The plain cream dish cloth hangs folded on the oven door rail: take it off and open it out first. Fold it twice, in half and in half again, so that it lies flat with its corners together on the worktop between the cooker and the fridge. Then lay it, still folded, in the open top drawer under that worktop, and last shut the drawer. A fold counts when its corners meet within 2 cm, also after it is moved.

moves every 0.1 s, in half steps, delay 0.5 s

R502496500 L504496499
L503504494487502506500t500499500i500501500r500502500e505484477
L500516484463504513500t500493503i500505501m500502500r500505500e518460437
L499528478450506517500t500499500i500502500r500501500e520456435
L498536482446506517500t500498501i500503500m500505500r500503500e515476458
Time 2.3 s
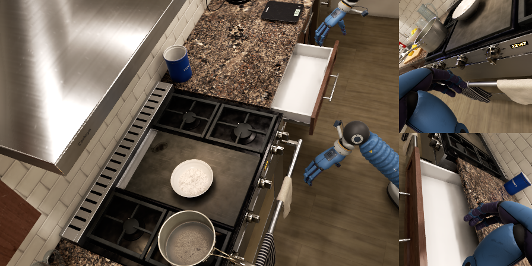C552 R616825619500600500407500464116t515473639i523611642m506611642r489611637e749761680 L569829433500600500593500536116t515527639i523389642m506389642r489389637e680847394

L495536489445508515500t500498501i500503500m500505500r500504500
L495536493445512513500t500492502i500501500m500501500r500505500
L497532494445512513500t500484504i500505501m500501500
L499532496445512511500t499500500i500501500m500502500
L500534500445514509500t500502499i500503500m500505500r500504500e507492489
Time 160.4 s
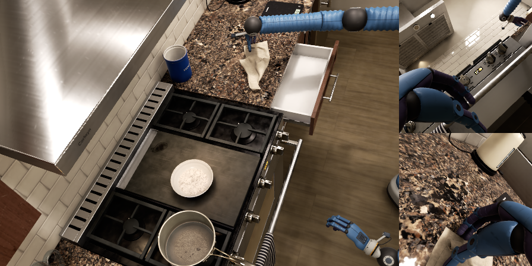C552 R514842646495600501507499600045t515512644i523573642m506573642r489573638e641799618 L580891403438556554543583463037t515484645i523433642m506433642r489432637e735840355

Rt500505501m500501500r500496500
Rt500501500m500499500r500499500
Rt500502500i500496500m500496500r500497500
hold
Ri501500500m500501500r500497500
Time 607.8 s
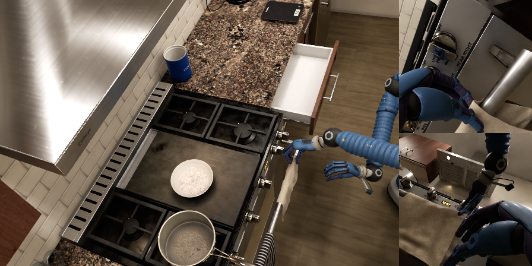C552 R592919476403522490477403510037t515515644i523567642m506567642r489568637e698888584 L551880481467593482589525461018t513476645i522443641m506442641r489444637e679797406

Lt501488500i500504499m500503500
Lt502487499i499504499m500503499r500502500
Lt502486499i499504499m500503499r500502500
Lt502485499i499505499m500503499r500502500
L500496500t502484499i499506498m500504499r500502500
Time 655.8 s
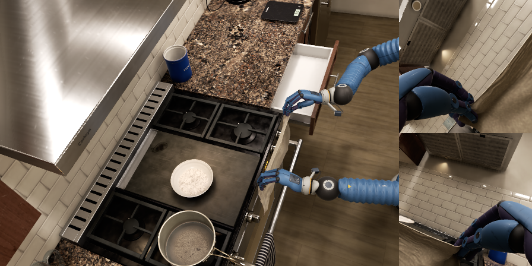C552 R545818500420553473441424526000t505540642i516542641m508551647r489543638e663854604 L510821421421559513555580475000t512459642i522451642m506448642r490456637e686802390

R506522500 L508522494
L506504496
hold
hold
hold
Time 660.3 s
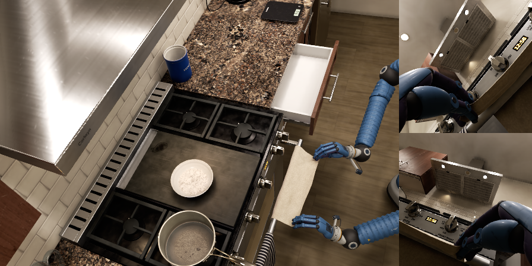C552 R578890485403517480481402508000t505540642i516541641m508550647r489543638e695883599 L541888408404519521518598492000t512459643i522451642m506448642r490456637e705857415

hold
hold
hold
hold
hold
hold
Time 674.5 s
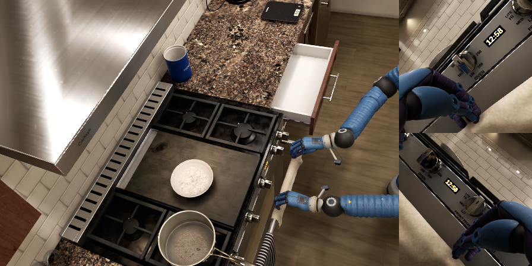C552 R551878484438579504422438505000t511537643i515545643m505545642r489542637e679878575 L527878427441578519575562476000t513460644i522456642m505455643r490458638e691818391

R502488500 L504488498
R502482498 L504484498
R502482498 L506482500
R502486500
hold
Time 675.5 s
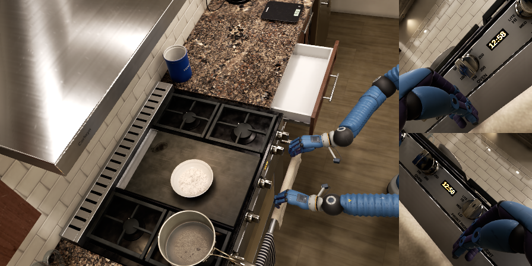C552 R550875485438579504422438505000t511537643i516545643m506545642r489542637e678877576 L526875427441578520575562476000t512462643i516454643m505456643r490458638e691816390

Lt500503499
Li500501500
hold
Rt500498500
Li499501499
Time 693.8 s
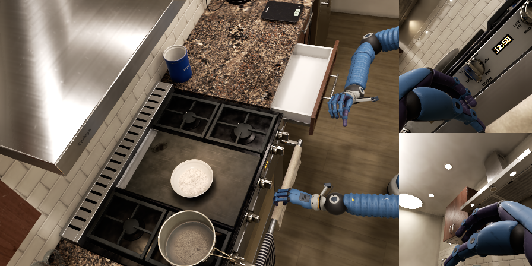C552 R594801474473505404450414510037t514515644i523568642m506567642r489568637e671848628 L528871426441578519575562476025t515479644i523439642m506439642r489438637e693812384

R515514523528494469500e494442536
R510516530528500467500e496444536
R500518538528506467500e498448534
R492518542526512469500e500450532
R486514545525518471500e501454528
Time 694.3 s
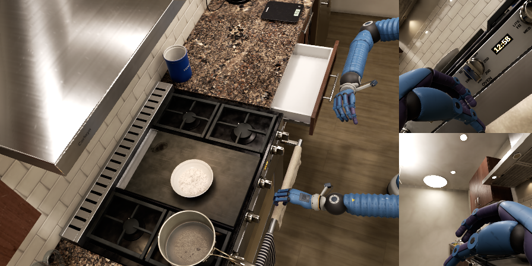C552 R603806477503526404433429478037t514515644i523568642m506567642r489569637e671838638 L528871426441578519575562476025t515479644i523439642m506439642r489438637e693813384

R480510549523524473500e506458530
R477506551519528475500e505460526
R475502553515530477500e507464524
R475500555513532479500e507468520
R475496555511534481500e507470520
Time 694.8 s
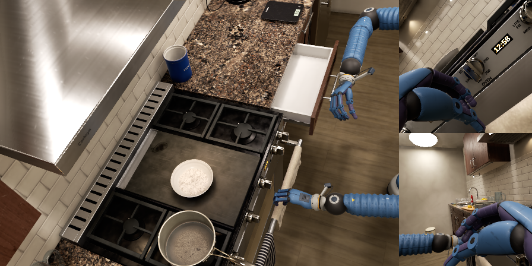C552 R605813485513546412417457465037t514515644i523568642m506567642r489569637e671824647 L528871426441578519575562476025t515479644i523439642m506439642r489438637e693813384

R473492553509534486500e507472518
R475490551505532488500e507474516
R477488551504532492500e509476516
R478488549504532494500e507480512
R478482545502528494500e505482510
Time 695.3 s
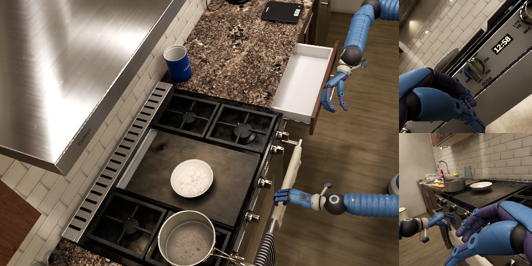C552 R597816501504558419402486486037t514515644i523568642m506567642r489569637e674813655 L528871426441578519575562476025t515479644i523439642m506439642r489438637e693813384

R482482541500526496500e504486508
R486484537500524498500e504488508
R490484531500520498500e504490508
R493486524500516500500e502494504
R495486520500512500500e502496502
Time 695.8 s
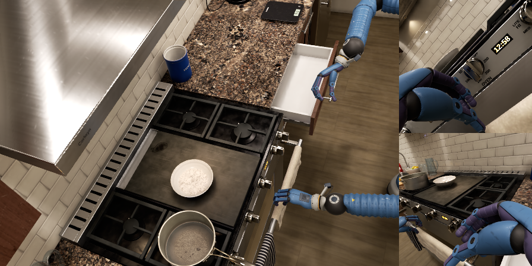C552 R588815516486563423401497516037t514515644i523568642m506567642r489569637e676805660 L528871426441578519575562476025t515479644i523439642m506439642r489438637e693813384

R495490514500510500500e502500504
R498492508
R502496502500502500500
R502494500
hold
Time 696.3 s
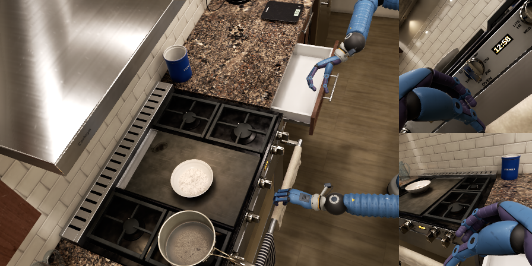C552 R583812526473563427406500535037t514515644i523568642m506567642r489569637e678801663 L528871426441578519575562476025t515479644i523439642m506439642r489438637e693813384

hold
L515496525500502500500
L527498553
L531498562500502500500
L531498562500504500500
L531498560
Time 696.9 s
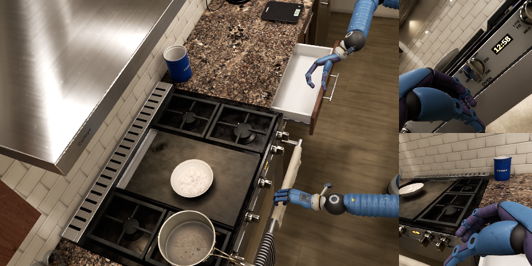C552 R582811529469562428408500540037t514515644i523568642m506567642r489569637e679800664 L528871426441578519575562476025t515479644i523439642m506439642r489438637e693813384

L531498560500502500500
L531498560500504500500e498500506
L529498561e493500510
L521500551e493506516
L512506537500502500500e491512522
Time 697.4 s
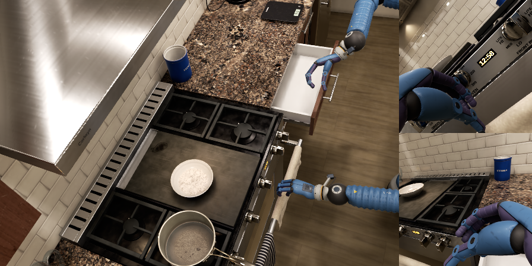C552 R582811529469562428408500540037t514515644i523568642m506567642r489569637e679800664 L534872438441578521574562474025t515479644i523439642m506439642r489438637e694813382

L503508522e491514524
L497510510e491518526
L494508504e491516526
L494504500e493512522
L498502500e493510518
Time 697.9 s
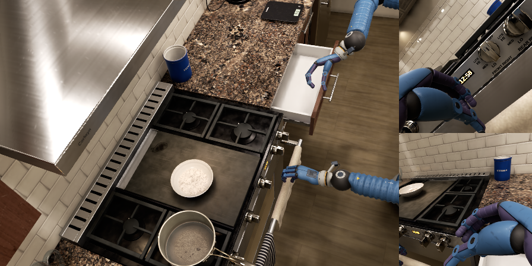C552 R582811529469562428408500540037t514515644i523568642m506567642r489569637e678800664 L541873454442578522574562473025t515479644i523439642m506439642r489438637e695814382

L500504500
hold
L500498500
L498496500
L496494502
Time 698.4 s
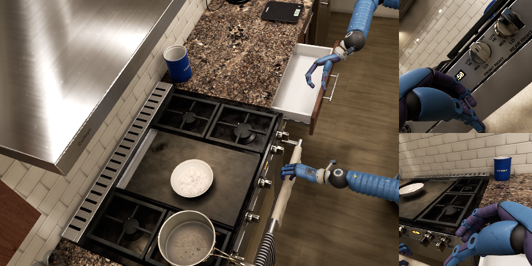C552 R582811529469562428408500540037t514515644i523568642m506567642r489569637e678800664 L540876458442579522573562472025t515479644i523439642m506439642r489438637e694816385

L494494502
L494494504
L494496504t501499500
L494496504
L492496502
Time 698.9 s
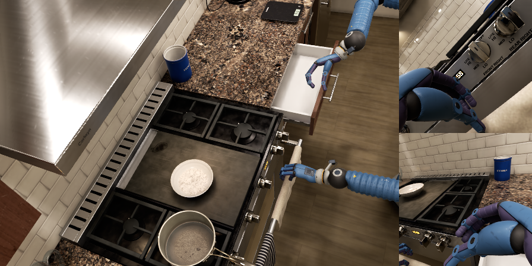C552 R582811529469562428408500540037t514515644i523568642m506567642r489569637e678800664 L540876458442579522574562472025t514479644i523439642m506439642r489438637e693816386

L494496502t501501500
L498498502t500502500
hold
L500498500t500502500
Lt501503500
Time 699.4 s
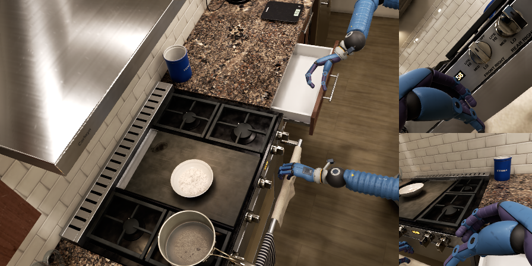C552 R582811529469562428408500540037t514515644i523568642m506567642r489569637e678800664 L538876459442579522574562472023t515477644i523439642m506439642r489438637e692816388

hold
hold
hold
hold
Lt500503500
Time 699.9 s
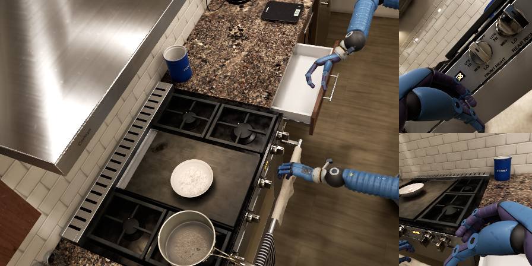C552 R582811529469562428408500540037t514515644i523568642m506567642r489569637e678800664 L537875459442579522574562472024t515478644i523439642m506439642r489438637e691815389

hold
hold
hold
hold
L504488500500496502500
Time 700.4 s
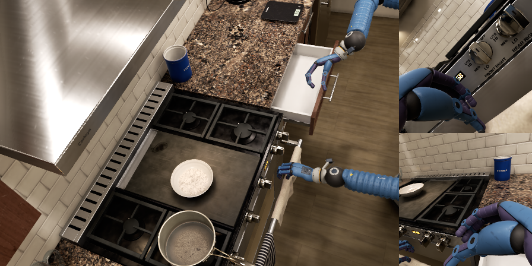C552 R582811529469562428408500540037t514515644i523568642m506567642r489569637e678800664 L537875459442579522574562472024t515478644i523439642m506439642r489438637e691815389

L506478496500492502500
L503476478502492500500t500501500
L502482456t500499500
L501490442t500498500
L499494434
L492494430
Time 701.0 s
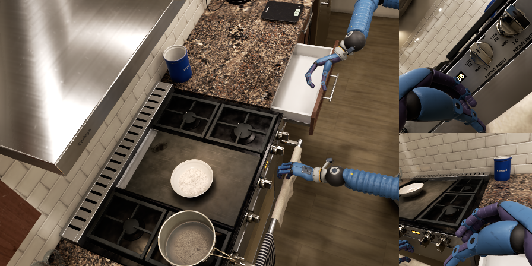C552 R582811529469562428408500540037t514515644i523568642m506567642r489569637e678800664 L537874459442578521574562473026t515480644i523439642m506439642r489438637e691815389

L489496432
L483498435
L477500437
L475500437
L475500437
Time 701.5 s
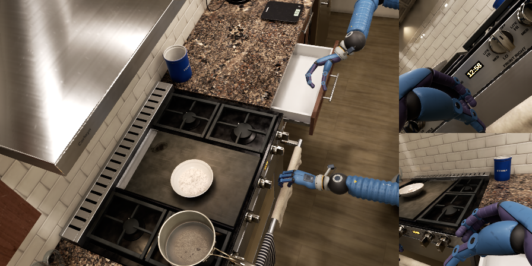C552 R582811529469562428408500540037t514515644i523568642m506567642r489569637e678800664 L536872446441579520575562476025t515479644i523439642m506439642r489438637e693813383

L475500445
L478502455
L485506475
L490510495
hold
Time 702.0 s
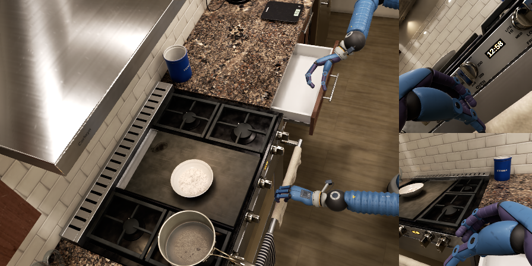C552 R582811529469562428408500540037t514515644i523568642m506567642r489569637e679800664 L530872428441579520575562476025t515479644i523439642m506439642r489438637e693813383

hold
hold
hold
hold
hold
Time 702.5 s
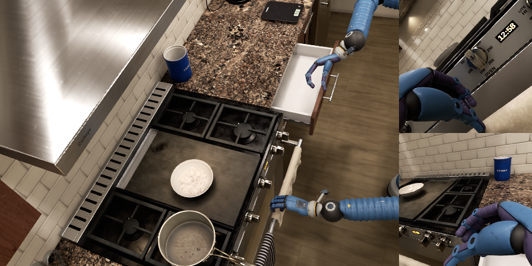C552 R582811529469562428408500540037t514515644i523568642m506567642r489569637e679800664 L524875421442579520575562476025t515479644i523439642m506439642r489438637e690815391

L502496502
L502496504
L502494502
hold
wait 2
L502498500
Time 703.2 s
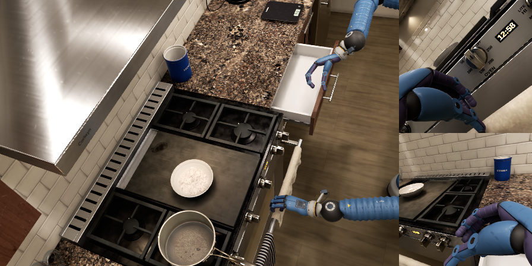C552 R582811529469562428408500540037t514515644i523568642m506567642r489569637e679800664 L524875421441579520575562476025t515479644i523439642m506439642r489438637e690815392

L500502500
L500502502
L500502502
hold
hold
L498498502
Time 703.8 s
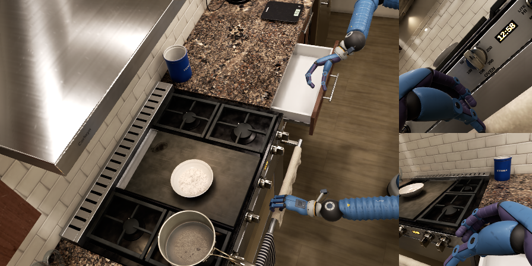C552 R582811529469562428408500540037t514515644i523568642m506567642r489569637e678800664 L524875421441579520575562476025t515479644i523439642m506439642r489438637e689815393

L496496502
L494494504
L496494504
L498496504
L502496500
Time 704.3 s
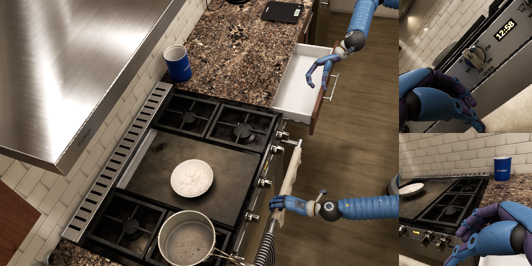C552 R582811529469562428408500540037t514515644i523568642m506567642r489569637e678800664 L523876422441579520575562476025t515478644i523439642m506439642r489438637e689816394

L504492500
L506486498t500501500
L508482498
L508480498
L508486500
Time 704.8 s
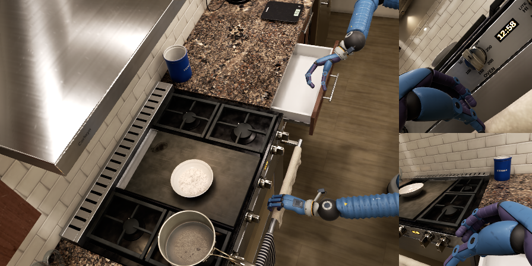C552 R582811529469562428408500540037t514515644i523568642m506567642r489569637e678800664 L522875422442579520575562476024t515478644i523439642m506439642r489438637e687815397

hold
L504496500
hold
hold
hold
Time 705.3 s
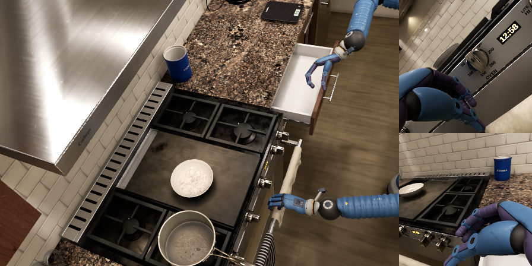C552 R582811529469562428408500540037t514515644i523568642m506567642r489569637e678800664 L522873422441579520575562476025t515479644i523439642m506439642r489438637e688813394

L504494498
hold
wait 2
L530486537498502496500t500501500i500499500m500499500r500499500
L556478573495504490500t500502500i500498500m500498500r500498500
L568474585495504486500
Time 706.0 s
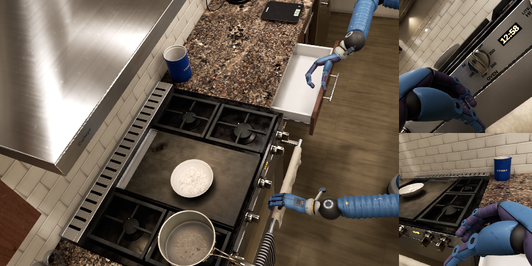C552 R582811529469562428408500540037t514515644i523568642m506567642r489569637e678800664 L523873422441579520575562476025t515479644i523439642m506439642r489438637e688813393

L571478586495504486500m500498500
L565484589495506484500t500501500
R502498500 L559488593495506484500e469394528
L551488595495504484500
L545492598493504484500
